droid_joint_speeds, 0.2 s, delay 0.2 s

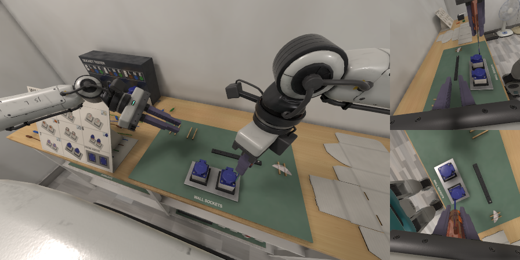R joints 101 25 -87 116 -77 93 35, 346 -52 220, 0 0 -100, 83 -55 0, 25. L joints 48 81 -52 117 -54 48 -69, 431 187 215, 26 -79 -55, -96 -19 -19, 20. Torso joints 377. Base. Camera 146 25 545, 64 21 -74, 31 -95 0

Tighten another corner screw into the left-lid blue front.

[-0.12, -0.01, 0.12, -0.01, -0.07, 0.11, -2.21, 1.00, 0.00, 0.00, 0.00, 0.00, 0.00, 0.00, 0.00, 0.84, 0.000, 0.000, 0.000, 0.00]
